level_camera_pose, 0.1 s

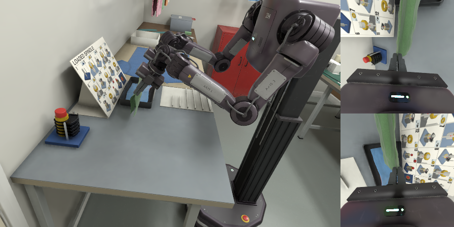R -80 432 1021, -53 85 2, -85 -53 3, 2. L -89 431 801, -53 85 2, 85 53 -4, 2. Base. Camera 606, 7 55 84, 99 -12 0
R480608505447585502415447503002 L478608450447585502585553496002 B500500500

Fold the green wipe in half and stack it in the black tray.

R480608505447585502415447503000 L478608450447585502585553497005 B500446500
